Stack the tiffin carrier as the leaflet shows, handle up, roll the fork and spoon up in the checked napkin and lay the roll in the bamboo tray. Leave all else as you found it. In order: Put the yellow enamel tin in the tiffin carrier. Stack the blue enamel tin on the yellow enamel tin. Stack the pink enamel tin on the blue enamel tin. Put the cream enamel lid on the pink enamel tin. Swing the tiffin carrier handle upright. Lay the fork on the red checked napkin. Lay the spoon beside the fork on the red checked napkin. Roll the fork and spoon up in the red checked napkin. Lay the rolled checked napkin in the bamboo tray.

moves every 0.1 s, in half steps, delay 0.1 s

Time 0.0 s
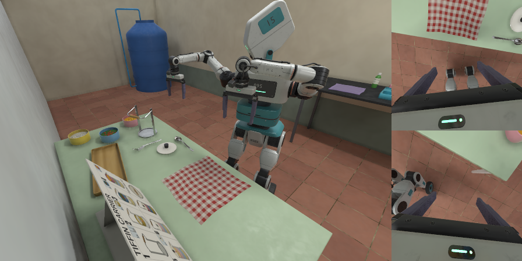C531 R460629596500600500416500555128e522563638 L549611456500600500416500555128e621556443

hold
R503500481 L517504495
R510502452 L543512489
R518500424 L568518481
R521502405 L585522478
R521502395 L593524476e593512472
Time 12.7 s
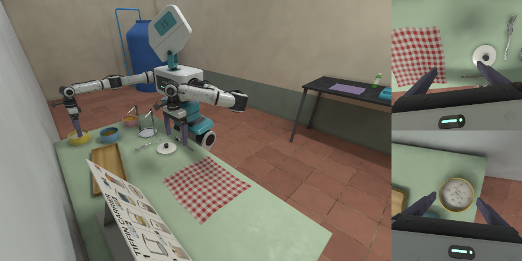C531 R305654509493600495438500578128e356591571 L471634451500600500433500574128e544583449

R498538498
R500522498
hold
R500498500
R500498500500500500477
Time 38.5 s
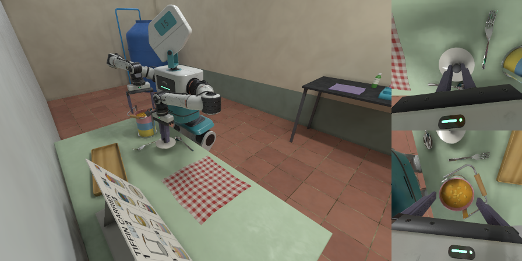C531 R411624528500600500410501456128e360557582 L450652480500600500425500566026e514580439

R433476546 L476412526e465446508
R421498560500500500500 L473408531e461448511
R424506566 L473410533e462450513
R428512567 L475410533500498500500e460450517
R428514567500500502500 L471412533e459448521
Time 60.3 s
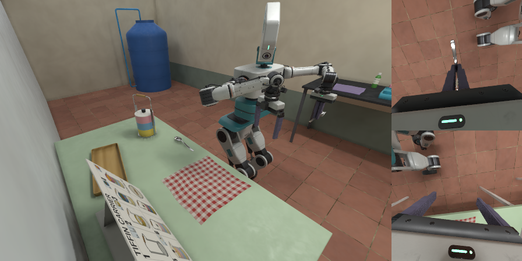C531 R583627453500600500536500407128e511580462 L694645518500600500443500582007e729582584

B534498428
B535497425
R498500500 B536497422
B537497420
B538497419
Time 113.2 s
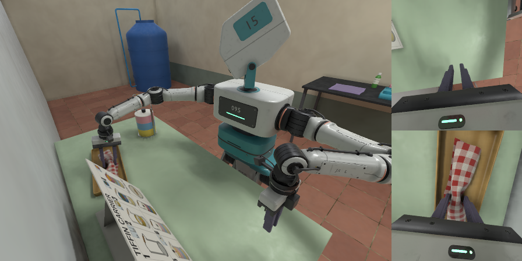C531 R379666442487599494412486455044e441590499 L553643337500600500579500562020e627584336

hold
R500494500
R500474500
R500452500e500474502
R502440500e500470502
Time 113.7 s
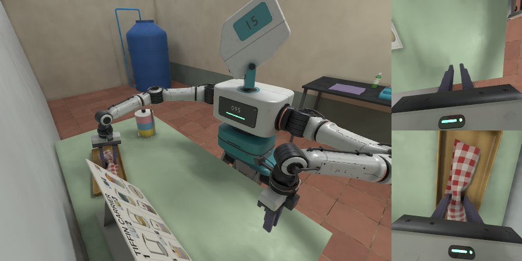C531 R379663442487599494412486455044e441589499 L553643337500600500579500562020e627584336

R506438499e501474504
R516442497e502476510
R533446492502500498500e502476510
R560456486503500495500e503476516
R585466478503500493500e504480522
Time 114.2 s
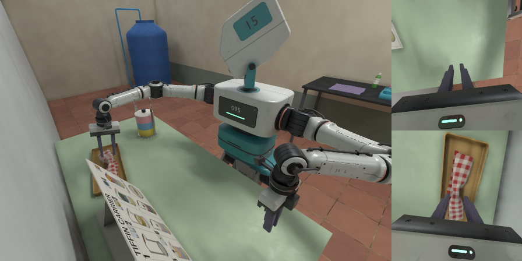C531 R383647441488599494412486455044e441582501 L553643337500600500579500562020e627584336

R595474476503500493500e503486520
R597474476503502493500e505484515
R599474475503500493500e503484506
R601476473503500493500e502488498
R601476473503500491500e503484493
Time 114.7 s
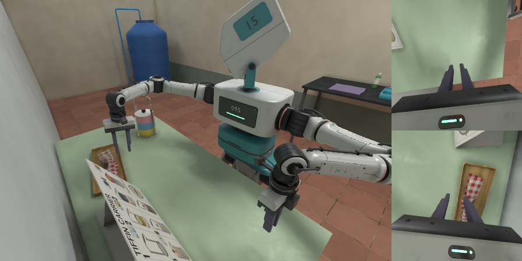C531 R409639435492600497411492455044e443577506 L553643337500600500579500562020e627584336

R599474473503500491500
R597476474503500491500
R591476477503500493500
R574482482503500493500
R551488487
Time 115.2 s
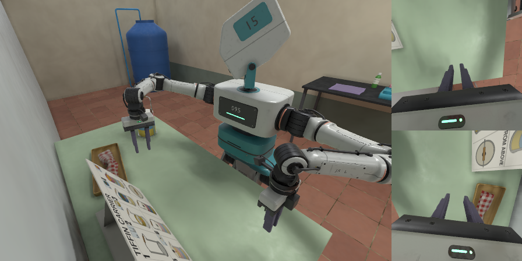C531 R435632427498600499411498455044e443573502 L553642337500600500579500562020e627584336

R527494493
hold
hold
hold
hold
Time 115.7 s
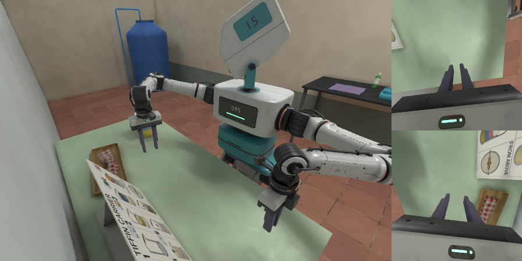C531 R442630426500600500411500455044e443572500 L553642337500600500579500562020e627584336

hold
hold
hold
hold
hold
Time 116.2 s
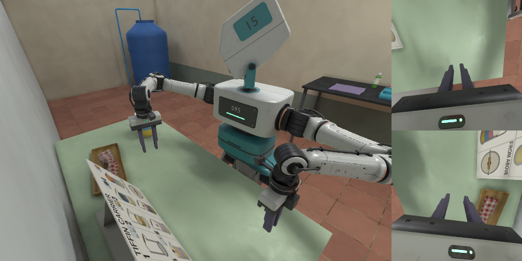C531 R442630426500600500411500455044e443572500 L553643337500600500579500562020e627584336

hold
hold
hold
hold
hold
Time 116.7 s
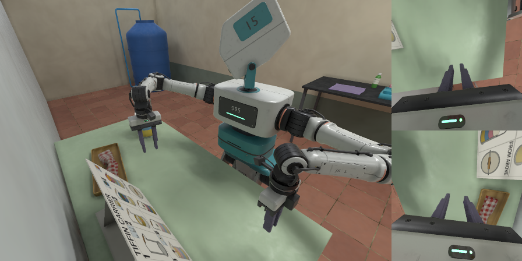C531 R442630426500600500411500455044e443572500 L553643337500600500579500562020e627584336

done
